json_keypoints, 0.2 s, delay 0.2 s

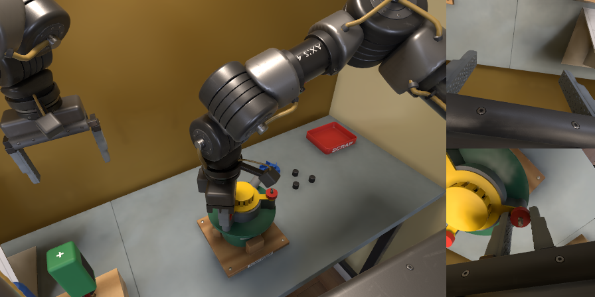R 401 100 958, 0 0 -100, -86 51 0, 24. L 532 343 1087, 0 0 -100, 0 100 0, 110. Camera 70 231 1432, 71 -29 -65, -41 -91 -4
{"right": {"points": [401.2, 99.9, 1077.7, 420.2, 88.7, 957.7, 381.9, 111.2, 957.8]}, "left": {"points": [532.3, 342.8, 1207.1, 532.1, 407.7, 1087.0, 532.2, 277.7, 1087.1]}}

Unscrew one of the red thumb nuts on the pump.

{"right": {"points": [401.5, 99.2, 1077.6, 410.3, 103.6, 957.6, 392.3, 94.8, 957.6]}, "left": {"points": [532.7, 342.7, 1206.8, 532.5, 407.6, 1086.8, 532.6, 277.6, 1086.9]}}
